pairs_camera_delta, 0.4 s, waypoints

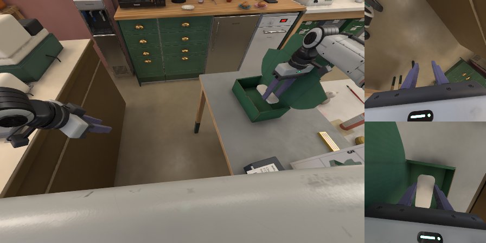R 445 -129 609, 0 55 83, -98 17 -12, 55. L -319 18 487, 7 17 98, -83 -54 15, 44. Base. Head -5 57. Camera 548, 0 -54 -84

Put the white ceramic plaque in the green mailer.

R: position x=+2 y=+5 z=+10 rotation rx=+0.6 ry=+0.3 rz=-0.2 grip=-10 | L: position x=+1 y=-1 z=+0 | base forward=+0 left=+0 turn_left=+0.0 | head pan=-0.4 tilt=-0.6
